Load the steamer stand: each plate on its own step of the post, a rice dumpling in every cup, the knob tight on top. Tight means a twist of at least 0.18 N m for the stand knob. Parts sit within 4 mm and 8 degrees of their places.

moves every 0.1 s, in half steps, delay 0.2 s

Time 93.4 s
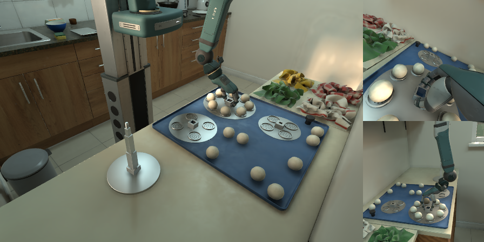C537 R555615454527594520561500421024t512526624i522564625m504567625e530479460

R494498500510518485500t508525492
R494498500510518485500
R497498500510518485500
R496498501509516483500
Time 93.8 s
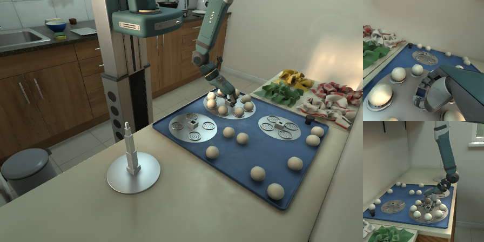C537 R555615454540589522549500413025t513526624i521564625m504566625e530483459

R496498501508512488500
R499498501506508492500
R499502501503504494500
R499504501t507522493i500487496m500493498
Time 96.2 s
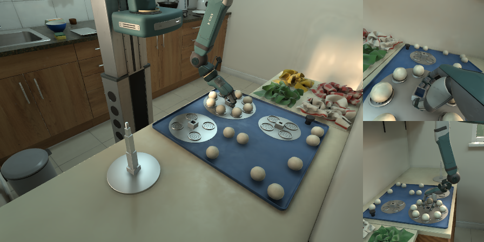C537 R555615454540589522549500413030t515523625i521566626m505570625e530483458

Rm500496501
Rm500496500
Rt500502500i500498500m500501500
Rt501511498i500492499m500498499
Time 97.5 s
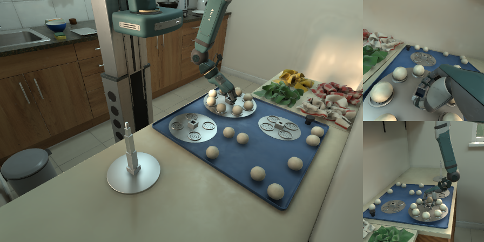C537 R555610454540589522549500413025t514526624i521564625m504566625e529477459

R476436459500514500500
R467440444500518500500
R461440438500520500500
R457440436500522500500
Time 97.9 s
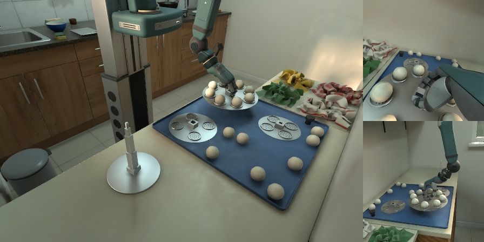C537 R550596446542589519540500408025t514526624i521564625m504566625e519463457

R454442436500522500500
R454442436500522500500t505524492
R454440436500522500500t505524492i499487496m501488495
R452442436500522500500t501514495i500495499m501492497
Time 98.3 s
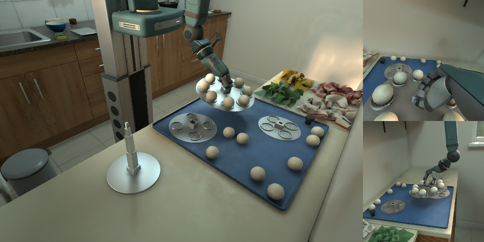C537 R541584432545588512525501403005t516538621i521552621m504564625e505451454

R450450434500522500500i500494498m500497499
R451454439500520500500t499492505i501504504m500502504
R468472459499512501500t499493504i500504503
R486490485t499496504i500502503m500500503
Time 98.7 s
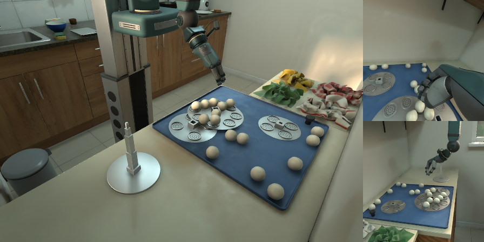C537 R531572418547588505509501400000t516542621i521553623m504556623e491440456

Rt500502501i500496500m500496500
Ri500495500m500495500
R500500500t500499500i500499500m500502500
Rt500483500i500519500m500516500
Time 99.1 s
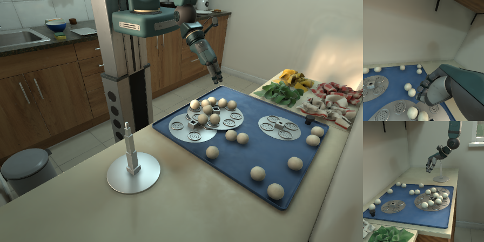C537 R530571416547588504507500400000t515539624i521553625m504555625e490439456

Rt500476500i500526500m500519500
Rm500517500
Rm500512500
hold
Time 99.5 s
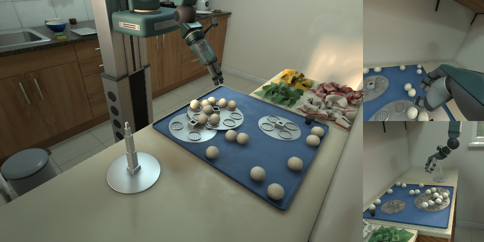C537 R530571416547588504507500400038t515520624i521574626m504572625e490439457

hold
hold
hold
hold
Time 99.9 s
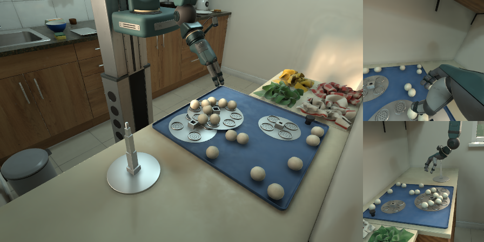C537 R530571416547588504507500400048t515515624i521578626m504578625e490439457

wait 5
R501500501500500500500
hold
hold
R496510498503502503500
R492526494507502505500
R488548490510504507500
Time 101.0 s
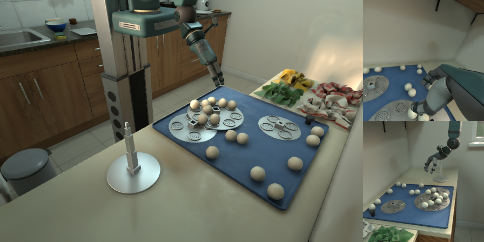C537 R529572416546589504507501400048t515515624i521578626m504579625e490440456

R481568485515506510500
R477580481518506513500
R474584481518506513500
R474582481518508513500
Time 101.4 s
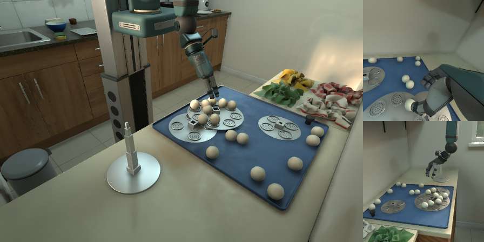C537 R526586414540591512503512401048t515515624i521578626m504579625e494449447

R475576482517506512500
R481554485512504508500
R486532491508504506500
R492514497
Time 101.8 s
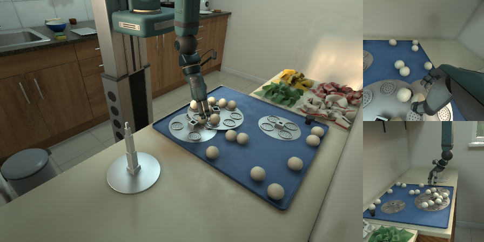C537 R521602411533592522497524403048t515515624i521578626m504579625e495460437

R496504498
hold
hold
R500514503
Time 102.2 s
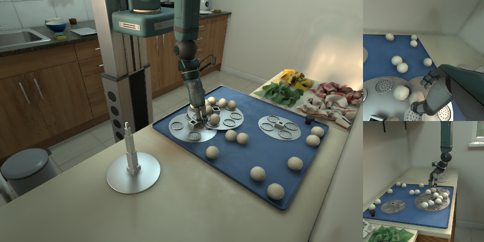C537 R520604410532592523496526404048t515515624i521578626m504579625e495462436

R501528507500498500500t500506500i500495500m500495500
R501532507
R500530508i500495500m500495500
R500520506t500504500i500494500m500495500
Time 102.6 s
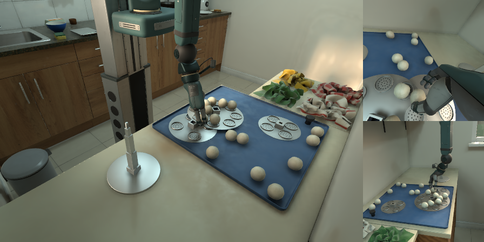C537 R520608411532592524497526403041t515519624i521575626m504575625e497466434

Rt500504500i500494500m500495500
Ri500494500m500495500
Rt500499500i500499500m500495500
Rm500498500
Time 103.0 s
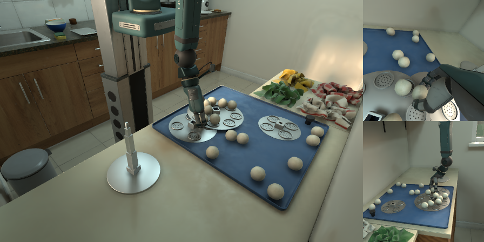C537 R520611412532592524497526403033t515522624i521569626m504570625e498468433

Rt500505499i500496499
R499496501m500501499
R499484501m500499499
R500470500
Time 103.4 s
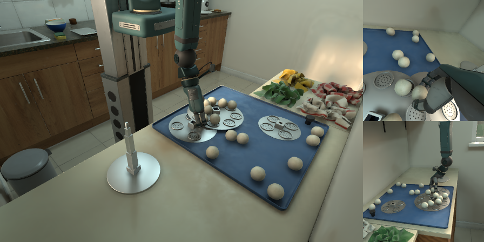C537 R520611412532592524497526403031t515522624i521568626m504569626e498468433

R508454503499498499500i500496499
R519446509494494497500
R543462520489486494500
R564484528485480490500
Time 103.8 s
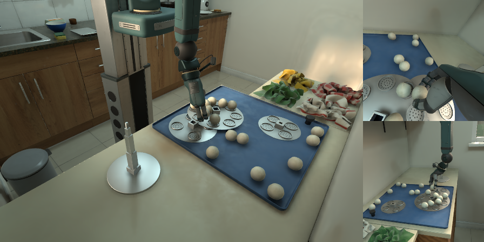C537 R522602413532592522499524403030t515522624i522567625m504568625e496460438

R575496534482478487500
R581500537481478485500
R582500539481478482500
R583500540482478481500
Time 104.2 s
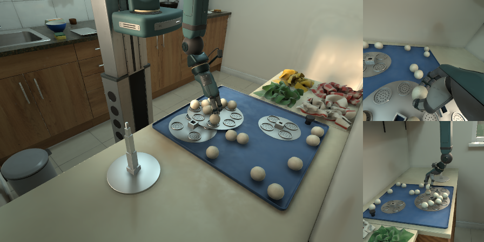C537 R537599419537591516516510402030t515523624i522567625m504568625e506462443

R583502540482480481500
R585502539482480478500
R586502540482480478500
R586502540482480478500
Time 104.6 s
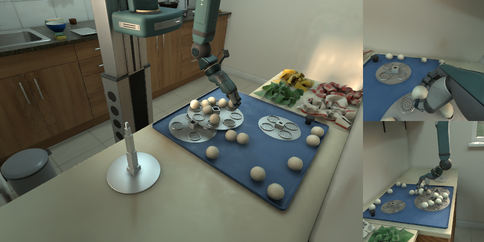C537 R556599427548587510532493405030t515523624i522567625m504568625e517469449

R581506540485482478500
R571514535488486481500
R549532523492490486500
R525548512
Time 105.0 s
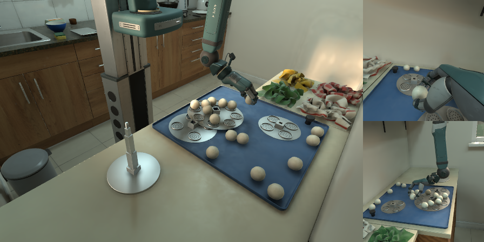C537 R573601435559580507542477412029t515523624i522567625m504568625e527479455

R510546505499498496500
R501534501
R499518501500500500500t502504500i499498500
R500506500
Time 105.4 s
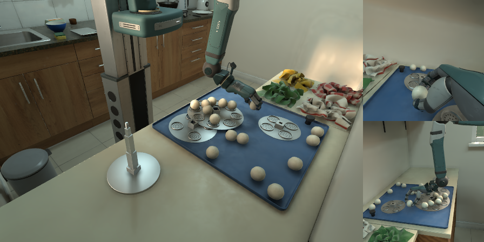C537 R577610436562578507543474413029t515523624i522567625m504568625e530490455

hold
Ri500496499m500499500
hold
R499506499
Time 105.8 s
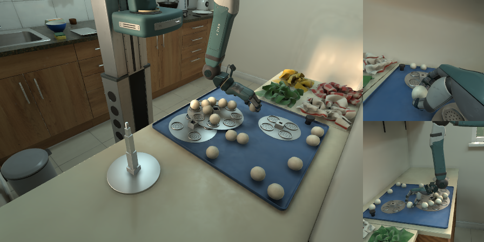C537 R577611436562578507543474413029t516523624i521567626m504568625e530491455

R497512500
R499514501t499504499
R500512500t500503500i500498500
R500508500t500501500i500499500
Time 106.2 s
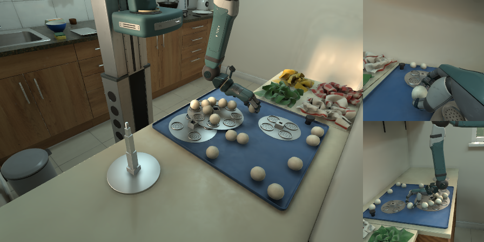C537 R577613436562578507543474413029t516523625i521567625m504567625e531493455

Rt501499500i500501500m500501500
R500502500t501497500i500503500m500504500
Rt500495500i500505500m500506500
Rt500491500i500511500m500510500
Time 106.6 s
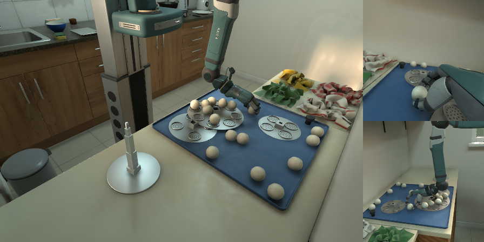C537 R577614436562578507543474413031t516522625i521568625m504568625e531494455

Rt499494500
hold
Ri500502500
hold
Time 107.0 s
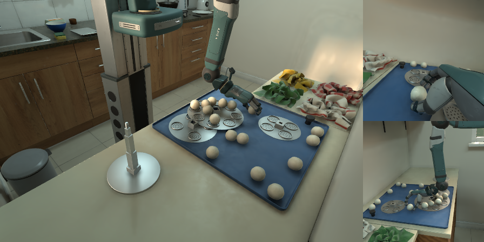C537 R577614436562578507543474413048t516515625i521578626m504578625e531494455

R499492501
R498480504500498503500
R501478504502496511500
R506482500505494523500
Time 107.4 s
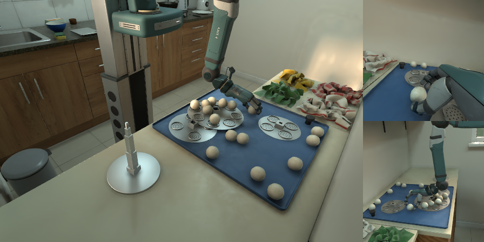C537 R576612437561579508544475414049t515514625i521579626m504578625e531492455

R510488499506492530500
R510490499506490533500
R510492499506488533500
R509492497503486533500
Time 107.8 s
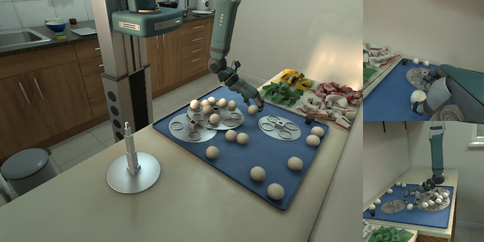C537 R577610437544589514552488416049t515514625i521579626m504578625e529480457

R510492496502484531500
R510492499500482530500
R510494499500480530500
R510494499500480527500
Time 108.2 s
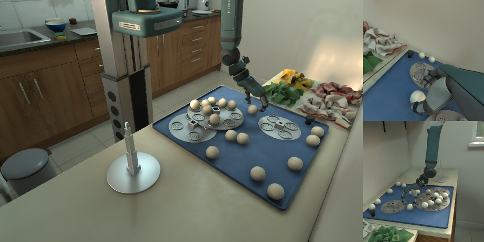C537 R579609437520596519563503422049t515514625i521579626m504578625e527474459

R508494500499478525500
R508496500498474524500
R508496500495474521500
R507496502496472520500
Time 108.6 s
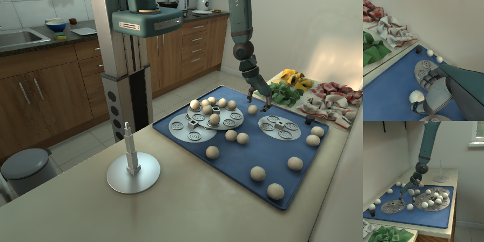C537 R580608437497598520574516434049t515514625i521579626m504578625e527472460

R506496500495472518500
R506498500495472515500
R507498502495470515500
R506498503494468514500
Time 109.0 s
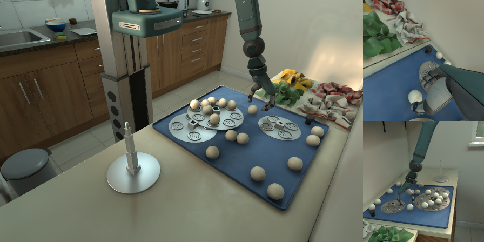C537 R580607437480597514584524451049t515514625i521579626m504578625e527472461

R504498502494468511500
R504498502494470511500
R503500503495472510500
R503500503495476507500
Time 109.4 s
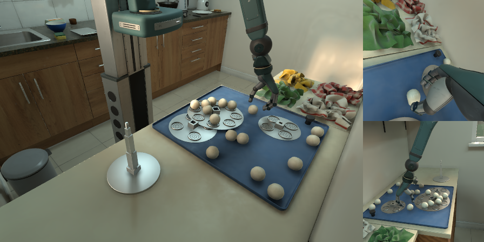C537 R581607437468595503590531471049t515514625i521579626m504578625e528473462

R503498503497484506500
hold
R500500500500498500500
hold
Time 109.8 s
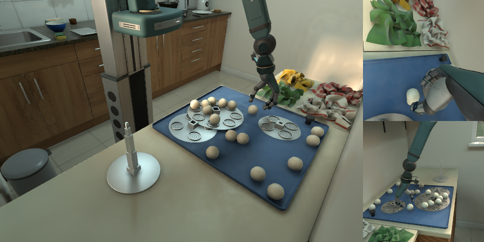C537 R581606437464593497592535482049t515514625i521579626m504578625e529474463

hold
R494514500
R490528501t500506500i500495500m500495500
R490532501
R490528501500502500500t500506500i500495500
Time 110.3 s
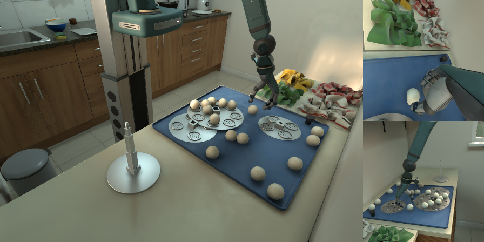C537 R580609437464593496592534482049t515515625i521579626m504578625e530476462

R494516500t500505500i500494500m500495500
R497506500t500500499i500494500
Ri500494500m500496501
Ri500500499m500496500
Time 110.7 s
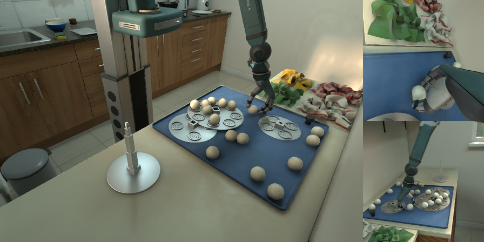C537 R579613437464593497592534481037t515520625i521572626m504572625e530478462

Rm500495500
Rt500500501i500501500m500494500
Ri500501500m499500500
Rt500505500i500498500m500500499
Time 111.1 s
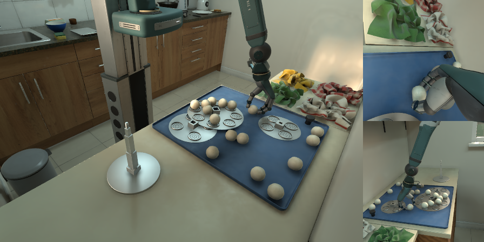C537 R579613437464593497592534481036t515518624i521571625m504567625e530478461

hold
Rt500506499i500496500m500498500
Rm500497500
hold
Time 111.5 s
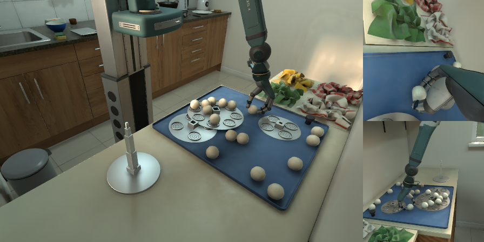C537 R579613437464593497592534481035t515519625i521570625m504568625e530478462

Rm500497499
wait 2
R499490501499496499500
R496478501496492498500
R490478498492486494500
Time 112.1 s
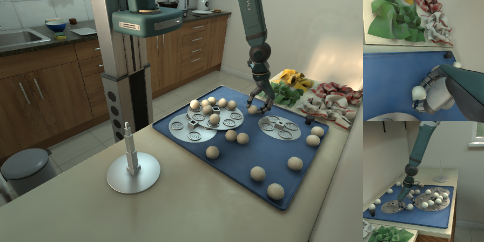C537 R579613437464593496592534481033t515520624i521569625m504566625e530477462

R485484495485480490500
R479492495482476487500
R476494495479478486500
R473494495479482484500
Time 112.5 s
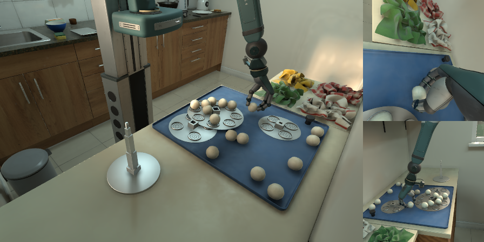C537 R577609436471595484596527490033t515520624i521569625m504566625e528472462

R473494492478484482500
R471496492478486482500
R469496490477488481500
R469494490475492479500
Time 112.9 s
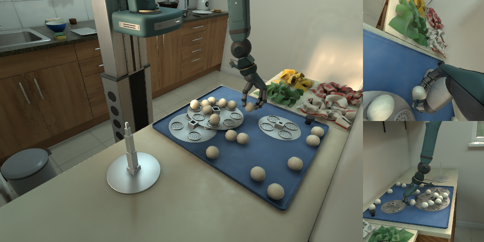C537 R571608434487593466599514500032t515520624i521568625m504566625e526470461

R469494490475494479500
R469496490475496479500
R469496490475496476500
R471498489475498476500
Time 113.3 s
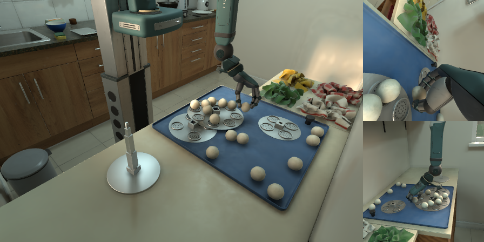C537 R566606432504586449600499506032t515520624i521568625m504566625e526473459

R474502489478500479500
R480514494485500487500
R489522497493500493500
hold
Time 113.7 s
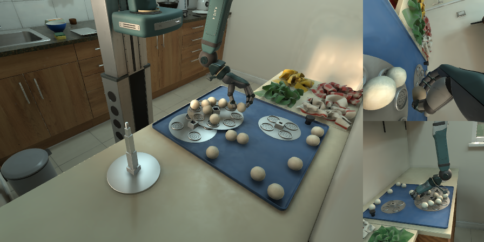C537 R560606430517575436598484508032t515520624i521568625m504566625e528481455

R499504499
hold
hold
R501508501494496503500
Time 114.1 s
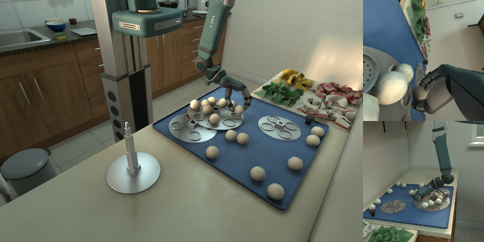C537 R559608429518573434598483508032t515520624i521568625m504566625e528484454

R500514503488492505500
R500516506486490505500
R501516504486490505500
R500512503491494503500t500501500i500499500m500499500
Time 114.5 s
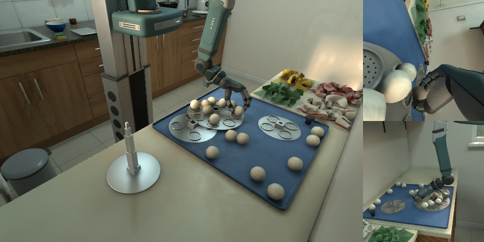C537 R559610430519570431598486513032t515520624i521568625m504566625e529488454

Rt500499500i500501500m500501500
R500500500t500497500i500504500m500504500
Rt500495500i500506500m500506500
Rt500488500i500513500m500515500
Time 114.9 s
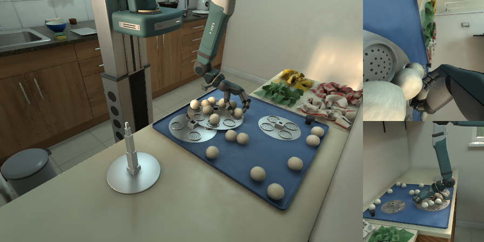C537 R560612430521566428598488517034t515519624i521569626m504567626e530490454

Rt500493500
Rt500496500
Rt500501500
R500498500
